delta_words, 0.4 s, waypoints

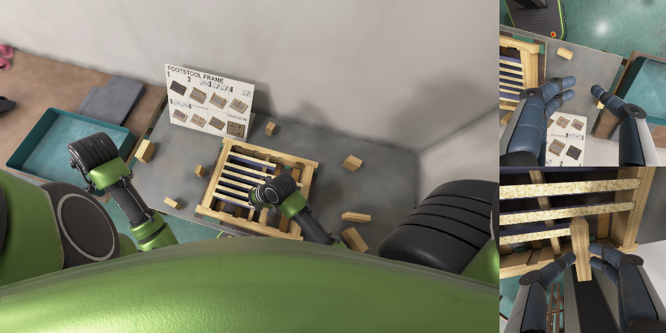R 59 834 147, 17 97 -16, 94 -21 -27, 18, tips 0 -18 144, 12 16 147, -12 16 146. L -419 664 216, 0 100 0, -99 0 15, 22, tips 0 21 146, 12 -18 146, -12 -19 147. Base. Head 0 69. Camera 1778, 0 93 36, 100 0 0

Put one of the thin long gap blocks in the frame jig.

R down 7 away 3 tipright 1 close 15t500521491i500479491m500481492 L right 0 close 1t500500500i500500500m500500500 B500500500
